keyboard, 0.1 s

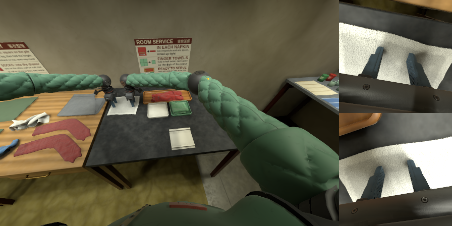R -293 620 698, 0 100 0, 6 0 -100, 43. L -444 620 689, 0 100 0, -6 0 100, 43. Base. Head -7 46. Camera 1440, 0 73 69, 100 -1 0

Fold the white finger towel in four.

-
